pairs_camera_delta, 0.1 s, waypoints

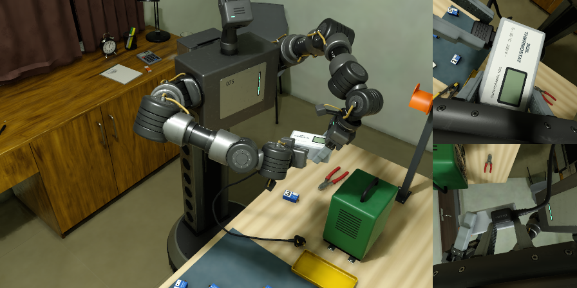R 221 16 1201, 39 -13 91, -91 -20 36, 32. L 304 20 1238, -40 61 68, 34 -59 73, 71. Base. Camera 1187, 0 -78 -63

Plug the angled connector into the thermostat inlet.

R: position x=+5 y=-6 z=+10 rotation rx=+0.8 ry=+0.1 rz=-0.5 grip=-32 | L: position x=-4 y=+3 z=-8 rotation rx=-0.5 ry=-3.5 rz=-1.6 grip=-10 | base forward=+0 left=+0 turn_left=+0.0
